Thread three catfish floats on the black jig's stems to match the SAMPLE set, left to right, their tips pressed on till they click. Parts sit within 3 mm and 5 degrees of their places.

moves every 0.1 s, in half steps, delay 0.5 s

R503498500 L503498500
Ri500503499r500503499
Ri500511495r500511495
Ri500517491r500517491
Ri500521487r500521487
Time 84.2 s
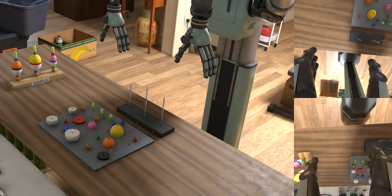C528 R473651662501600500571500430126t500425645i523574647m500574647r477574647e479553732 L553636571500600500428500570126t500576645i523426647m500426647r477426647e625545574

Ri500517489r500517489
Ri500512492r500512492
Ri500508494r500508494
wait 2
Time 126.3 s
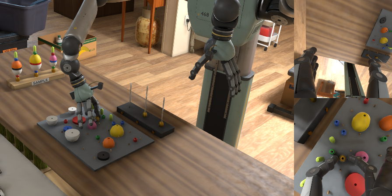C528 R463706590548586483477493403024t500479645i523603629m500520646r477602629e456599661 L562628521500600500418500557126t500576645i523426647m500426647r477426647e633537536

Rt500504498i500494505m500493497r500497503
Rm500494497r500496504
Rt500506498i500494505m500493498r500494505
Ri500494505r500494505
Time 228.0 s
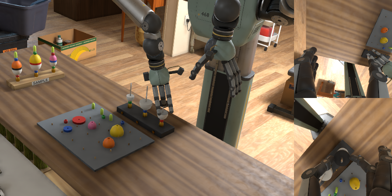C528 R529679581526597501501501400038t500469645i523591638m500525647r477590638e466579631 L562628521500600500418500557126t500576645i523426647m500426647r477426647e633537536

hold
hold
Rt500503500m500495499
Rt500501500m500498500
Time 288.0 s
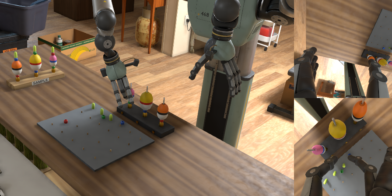C528 R491679593539592508513503401024t500478645i523603629m500520647r477601631e456577656 L562628521500600500418500557126t500576645i523426647m500426647r477426647e633537536

R501526496
R503516499500500500500
R502510501
R500504500
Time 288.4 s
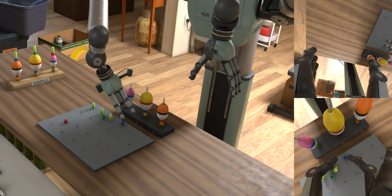C528 R490689588548587514528501404024t500478645i523603629m500520647r477601631e460584643 L562628521500600500418500557126t500576645i523426647m500426647r477426647e633537536

hold
hold
hold
R502510501498496499500e507500483
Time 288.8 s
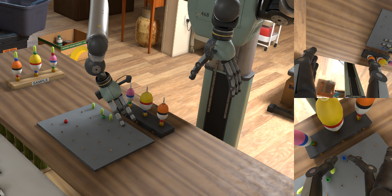C528 R490694587548586515529501404024t500478645i523603629m500520647r477601631e462588639 L562628521500600500418500557126t500576645i523426647m500426647r477426647e633537536

R501522498498492499500
R501534498500492500500
R502538501
R503532503
R501524503
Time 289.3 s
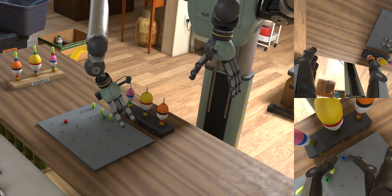C528 R489695587548586515529501404024t500478645i523603629m500520647r477601631e462588638 L562628521500600500418500557126t500576645i523426647m500426647r477426647e633537536

R501516503
R502510501
R502504501
hold
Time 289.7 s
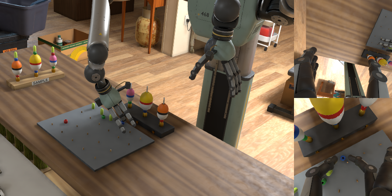C528 R489701586548586517533500406024t500478645i523603629m500520647r477601631e464591634 L562628521500600500418500557126t500576645i523426647m500426647r477426647e633537536

Rt500502500m500498500r500502498
Rt500505500m500495500
hold
Rt500505500m500495500
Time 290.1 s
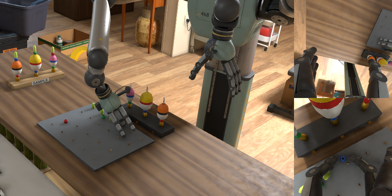C528 R489706586548586517533500406024t500478645i523603629m500520647r477601631e465594633 L562628521500600500418500557126t500576645i523426647m500426647r477426647e633537536

Rt500506500m500495500
Rt500506500m500495500
Rt500507499m500495500
Rt500508499m500495500
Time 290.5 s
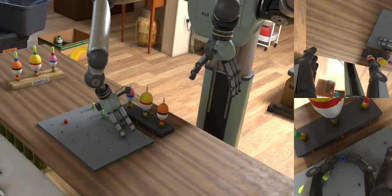C528 R489706586547586517533500406021t500479645i523603629m500517647r477600631e465594633 L562628521500600500418500557126t500576645i523426647m500426647r477426647e633537536

Rt500504498m500498499
Rt500506498i500497502m500493497r500501499
Rt500507497i500494505m500492496r500498501
Ri500494505r500497503
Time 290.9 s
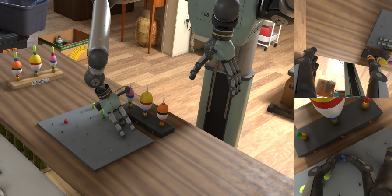C528 R489706586547586517533501406014t500481646i523603629m500512647r477600632e465594633 L562628521500600500418500557126t500576645i523426647m500426647r477426647e633537536

Ri500494505r500497503
Ri500494505r500498501
Ri500493505
R503500499
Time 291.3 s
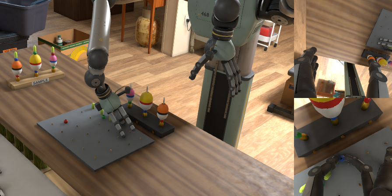C528 R489706586547586517533501406011t500482646i523601630m500511647r477599632e465594633 L562628521500600500418500557126t500576645i523426647m500426647r477426647e633537536

R502496501
R501488503i500497502r500502499
R501472503t500506498i500497502m500494498
R504456501t500505499i500499501m500495498r500504497
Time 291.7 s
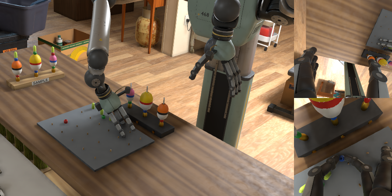C528 R489706586547586517533501406010t500482645i523595635m500510646r477595636e465594633 L562628521500600500418500557126t500576645i523426647m500426647r477426647e633537536

R508440501500504500500i500501499
R515426500500508500500m500494498r500502498
R527418498500514500500r500501499e486458531
R538412498500520500500r500499500e482460540
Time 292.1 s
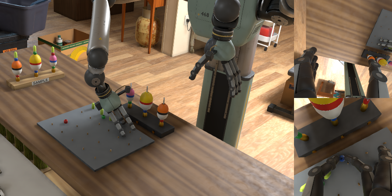C528 R489704586547586517533500406010t500483645i523589639m500511646r477591639e465594633 L562628521500600500418500557126t500576645i523426647m500426647r477426647e633537536

R545412496500526500500i500501499r500497502e484470545
R549414496501530498500e483478547
R555420496501528498500e489480539
R564432495501522498500
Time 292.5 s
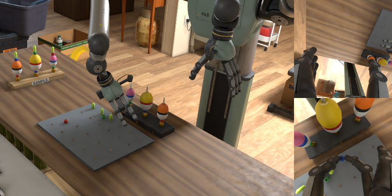C528 R491691586548587514529500404010t500483646i523589639m500511647r477594636e462587638 L562628521500600500418500557126t500576645i523426647m500426647r477426647e633537536

R574456493501512498500
R581482491500506500500
R573496490
R559498493
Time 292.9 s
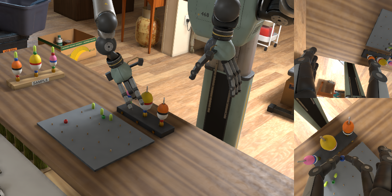C528 R501672585550587505510500400010t500483646i523590638m500512647r477592638e458579649 L562628521500600500418500557126t500576645i523426647m500426647r477426647e633537536

R538498496
R523500501499500497500
R512498503
hold
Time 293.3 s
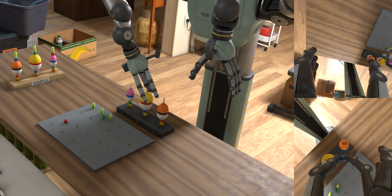C528 R517665583550587501501501400010t500483646i523590638m500512647r477591638e457578651 L562628521500600500418500557126t500576645i523426647m500426647r477426647e633537536

hold
R500500500
R502500501502500501500
R511504500511500500500
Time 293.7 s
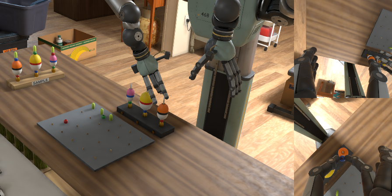C528 R524665582550586501501500400010t500483646i523590638m500512647r477591638e459580647 L562628521500600500418500557126t500576645i523426647m500426647r477426647e633537536

R519508497522500500500t500504499m500492497e522496444
R520516497525500501500e530496435
R517520496525500501500
R511518500
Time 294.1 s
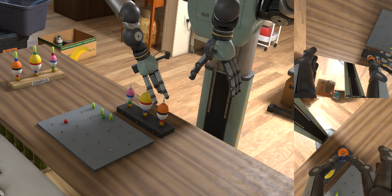C528 R524665582550586501501500400010t500483646i523590638m500512647r477591638e459580647 L562628521500600500418500557126t500576645i523426647m500426647r477426647e633537536

R506514502504500500500
R500514504
R501516503
R502522501
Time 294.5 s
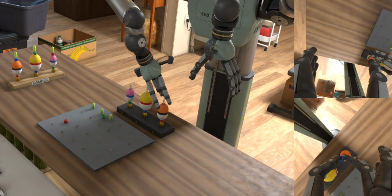C528 R527668581550585514501515401010t500483646i523590638m500511647r477591638e462579638 L562628521500600500418500557126t500576645i523426647m500426647r477426647e633537536

R502528501
R501528503
R501520503
R501510503
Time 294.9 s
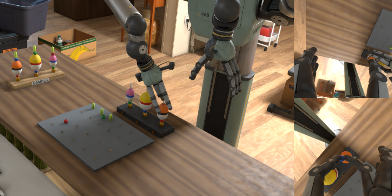C528 R528671581550585518501520402010t500483646i523590638m500511647r477591638e465581633 L562628521500600500418500557126t500576645i523426647m500426647r477426647e633537536

hold
hold
hold
R500506504t500505498r500499500
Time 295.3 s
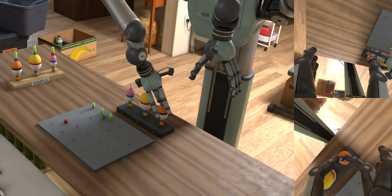C528 R528677581550584518501520402010t500483646i523590638m500511647r477591638e465585632 L562628521500600500418500557126t500576645i523426647m500426647r477426647e633537536

R500508504t500504499m500494498
Rt500501500m500498500
Rt500501500m500501500r500501500
Rt500500499
Rt500500499m500501500
Rt500499499m500501500
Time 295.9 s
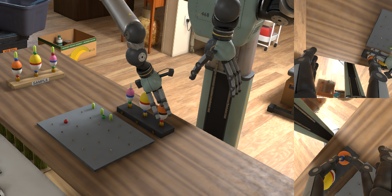C528 R528678581550585518501520402010t500482646i523590638m500511646r477591638e465585632 L562628521500600500418500557126t500576645i523426647m500426647r477426647e633537536

Rt500497500m500503501
Rt500495500i500504497m500508501r500504497
Ri500508495m500508500r500507494
Rt500499499i500508494m500508500r500509493
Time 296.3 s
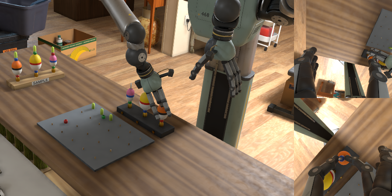C528 R528678580550585517501519402013t500481646i523590638m500512646r477592638e465585632 L562628521500600500418500557126t500576645i523426647m500426647r477426647e633537536

Rt500502499i500508494m500503499r500507494
R501488503m500499500r500505496
R499476502t500501500i500504497m500499500r500503497
R495460502
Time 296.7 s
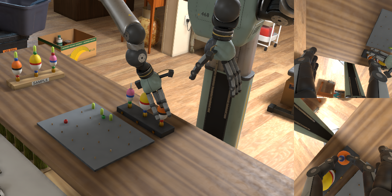C528 R528678581550585518501520402021t500478646i523592637m500517647r477593637e465586632 L562628521500600500418500557126t500576645i523426647m500426647r477426647e633537536

R485452505
R461452511e492462520
R439460519500502500500
R423478521497510501500
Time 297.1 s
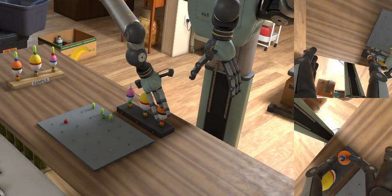C528 R528677581550585518501520402025t500478645i523601630m500521646r477601630e465585632 L562628521500600500418500557126t500576645i523426647m500426647r477426647e633537536

R418496523495518502500
R414506526494528504500
R416512527492534503500
R421520527490534503500
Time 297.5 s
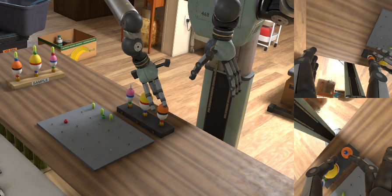C528 R522668582550585517501520402025t500478645i523603629m500521646r477602629e464579636 L562628521500600500418500557126t500576645i523426647m500426647r477426647e633536536

R421526525490536504500e487514583
R424536524491536505500
R429542521491536505500
R434548521491536505500
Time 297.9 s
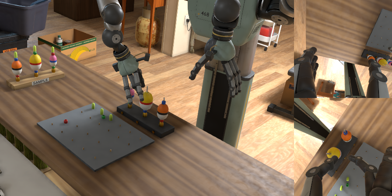C528 R504667587551586506484516402025t500478645i523602629m500521646r477602629e457578651 L562628521500600500418500557126t500576645i523426647m500426647r477426647e633536536

R438552521490534504500
R445556519490530503500
R455554516492524503500
R466550510497514503500
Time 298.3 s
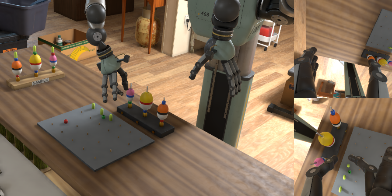C528 R487674592547587486459508409025t500478645i523602629m500521646r477602629e454582670 L562628521500600500418500557126t500576645i523426647m500426647r477426647e633536536

R481542505499506502500
R493528502
R499518502
hold
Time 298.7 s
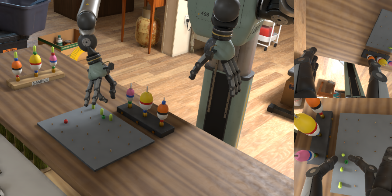C528 R473686595540587470439502421025t500478645i523602629m500521646r477602629e454588683 L562628521500600500418500557126t500576645i523426647m500426647r477426647e633536536

hold
hold
hold
hold
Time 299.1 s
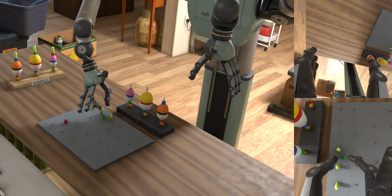C528 R469694596538587468435501424025t500478645i523602629m500521646r477602629e454592684 L562628521500600500418500557126t500576645i523426647m500426647r477426647e633536536

hold
R503498499
hold
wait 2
R504510501
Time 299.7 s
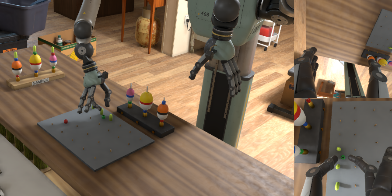C528 R469695596538587468435500424025t500478645i523602629m500521646r477602629e454593684 L562628521500600500418500557126t500576645i523426647m500426647r477426647e633536536

R504522501e500502485
R504532501e499510480
R502536501e500520483
R504534501e501516481
R504524501
R502514501
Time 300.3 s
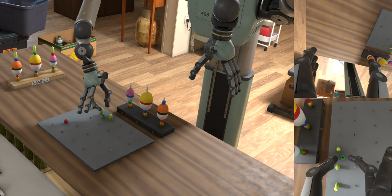C528 R469696596538587468435500424025t500478645i523602629m500521646r477602629e454593683 L562628521500600500418500557126t500576645i523426647m500426647r477426647e633536536

R504510501
R502502501
hold
Rt500502500m500499500
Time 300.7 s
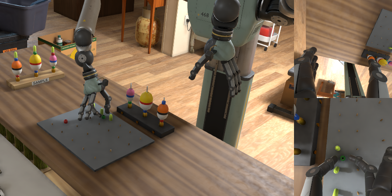C528 R469704596538587468435501424025t500478645i523602629m500521646r477602629e454596680 L562628521500600500418500557126t500576645i523426647m500426647r477426647e633537536

Rt500505500m500495500
Rt500505500
Rt500505500m500495500
Rt500505500m500495500
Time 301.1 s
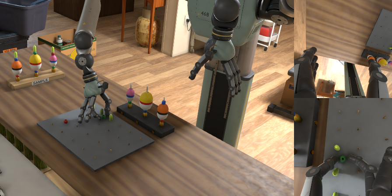C528 R469706596538587468435500424025t500478645i523602629m500521646r477602629e454597679 L562628521500600500418500557126t500576645i523426647m500426647r477426647e633536536

Rt500505500m500495500
Rt500503500m500498500
Rt500503499i500499501m500495498r500499501
Rt500504498i500496503m500493497r500497503
Rt500506498i500494505m500491497r500495504
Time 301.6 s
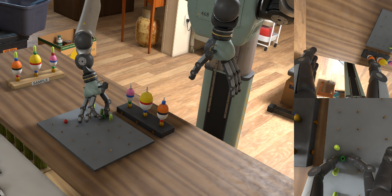C528 R469706596538587468435500424016t500483645i523602629m500516647r477602629e454597679 L562628521500600500418500557126t500576645i523426647m500426647r477426647e633536536

Ri500494505m500492498r500494505
Ri500494505r500494505
Ri500494504r500494504
Ri500497502r500493505
